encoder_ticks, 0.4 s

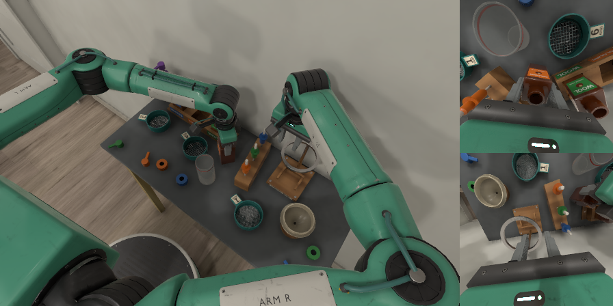R joints 113 55 -112 99 -78 84 -131, 596 -338 1003, 1 0 -100, 14 99 0, 34. L joints 84 -3 -94 73 86 -85 29, 577 -148 869, -1 0 -100, 73 69 -1, 52. Torso joints 594. Base. Camera 175 -392 1617, 44 25 -86, 49 -87 0
3332,2669,772,3176,1159,3009,561,34,3008,2011,981,2873,3025,1083,2382,52,594,0,0,2048

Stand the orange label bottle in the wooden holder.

3329,2670,771,3178,1156,3005,563,34,3039,2015,993,2887,3046,1065,2403,49,598,0,0,2048
